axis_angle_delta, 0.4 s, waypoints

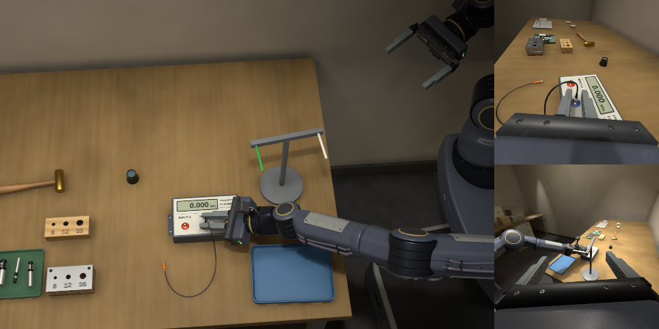R 280 -270 1191, 89 40 -22, 41 -91 1, 110. L 776 -135 867, 84 -35 -42, -38 -92 1, 17. Camera 831 564 2423, -10 -47 -88, -98 20 1

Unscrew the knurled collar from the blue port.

right position: 0.0 0.0 0.0; rotation: -0.83 -0.44 -0.35 0.1
left position: 0.0 0.0 -0.1; rotation: 0.17 -0.12 -0.98 33.7
